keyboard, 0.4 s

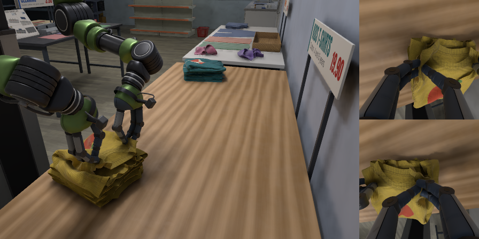R -211 374 543, 10 99 6, -46 10 -88, 0, tips 0 -4 145, 12 3 146, -12 6 147. L -145 390 658, -6 98 -19, -57 -19 -80, 0, tips 0 13 146, 12 -5 148, -12 -5 147. Base. Camera 504, 0 45 89, 100 0 0

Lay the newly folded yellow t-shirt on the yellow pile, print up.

R> a1 f11 s9 i1 e1 L> f6 s3 x1
